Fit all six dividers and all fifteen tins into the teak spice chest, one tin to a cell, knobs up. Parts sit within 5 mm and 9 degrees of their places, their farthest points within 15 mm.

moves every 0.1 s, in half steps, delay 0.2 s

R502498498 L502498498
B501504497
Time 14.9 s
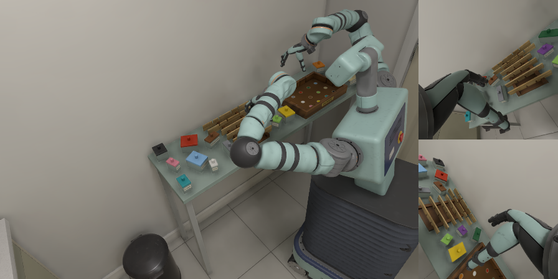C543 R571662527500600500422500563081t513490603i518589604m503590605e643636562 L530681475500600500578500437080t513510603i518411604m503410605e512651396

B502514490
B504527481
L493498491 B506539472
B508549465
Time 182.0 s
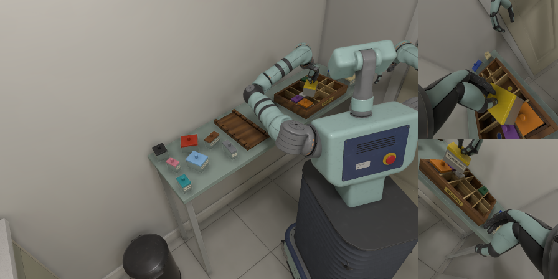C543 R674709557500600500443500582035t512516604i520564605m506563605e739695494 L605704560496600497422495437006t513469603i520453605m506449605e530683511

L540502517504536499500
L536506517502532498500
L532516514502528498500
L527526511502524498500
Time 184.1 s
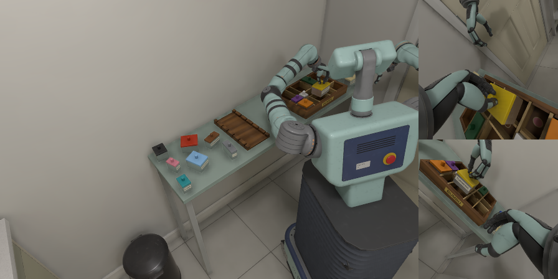C543 R674709557500600500443500582035t512516604i520564605m506563605e739694494 L619712567499600500404499473006t513470604i520453605m505450605e547690514

L498514498
L499512496
L499512496
hold
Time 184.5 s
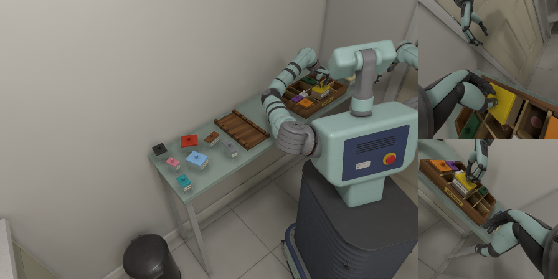C543 R674709557500600500443500582035t512516604i520564605m506563605e739694494 L619717567500600499403499476006t513470604i520453605m505450605e547693514

hold
hold
L498504498500502502500
L498512498499504504500
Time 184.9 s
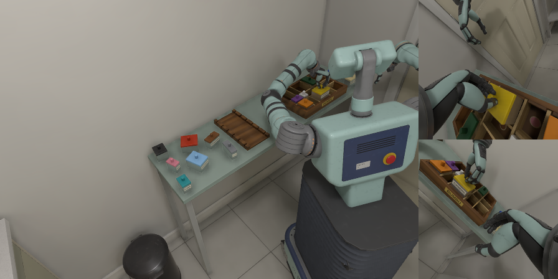C543 R674709557500600500443500582035t512516604i520564605m506563605e739694494 L619718567500600499403499476006t513470604i520453605m505450605e547694514

L499518496
L499522496
L498522498
L498518498
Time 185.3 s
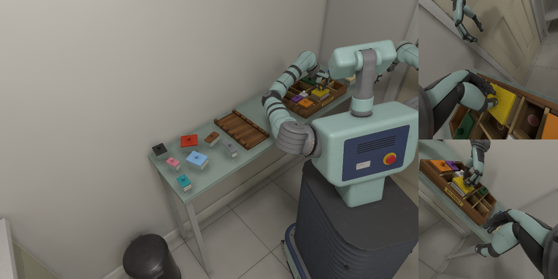C543 R674709557500600500443500582035t512516604i520564605m506563605e739694494 L619723567498600498403497478006t513470604i520453605m505450605e548696514

L498508498
L499500496
hold
hold
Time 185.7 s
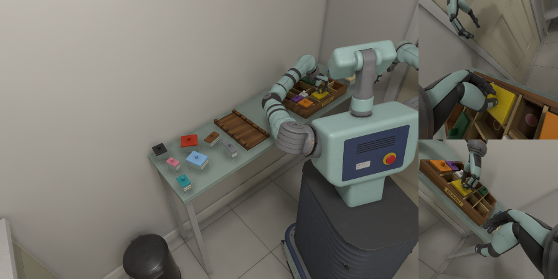C543 R674709557500600500443500582035t512516604i520564605m506563605e739694494 L619726567498600499403497478006t513470604i520453605m505450605e548697513

R498498516498506500500 Lt499492498m500506497
R497500536498512498500 L498496498t500497499i500501499m500502499
R495504556496518498500 Lt500501500i500499500m500499500
R495510572494524497500e466504558 L496492498t500501500i500498500m500499500
